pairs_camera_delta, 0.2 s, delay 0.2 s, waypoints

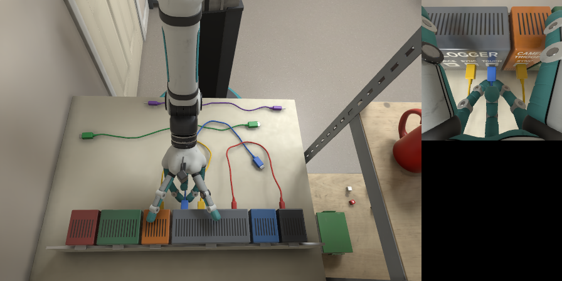R -66 147 698, -3 93 37, -63 -30 72, 90, tips 0 -125 123, 112 -36 129, 2 13 147, 13 -17 93, -13 1 148. Base. Camera 756, 6 -43 -90

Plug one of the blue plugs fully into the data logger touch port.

position x=+0 y=+3 z=-3 rotation rx=-1.3 ry=-0.6 rz=-0.5 grip=-4 thumb thumb_x=+0 thumb_y=+0 thumb_z=+0 index index_x=+0 index_y=+0 index_z=+0 middle middle_x=+0 middle_y=-20 middle_z=-9 ring ring_x=+0 ring_y=+0 ring_z=+0 little little_x=+15 little_y=-4 little_z=-7 | base forward=+1 left=+0 turn_left=+0.0
